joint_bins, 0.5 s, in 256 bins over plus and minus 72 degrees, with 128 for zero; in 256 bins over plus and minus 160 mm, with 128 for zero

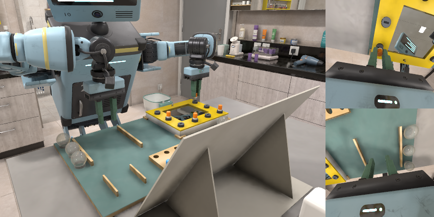R joints 141 33 -99 113 106 -86 75, 445 -116 119, 0 0 -100, 5 -100 0, 32. L joints 126 82 -84 138 99 -97 60, 342 338 88, 0 0 -100, 6 -100 0, 15. Torso joints 354. Base. Camera 1111 -360 420, -77 52 -37, 56 83 0

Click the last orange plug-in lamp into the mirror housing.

128 128 128 128 128 128 128 73 123 129 126 129 122 132 127 15 128 128 128 128
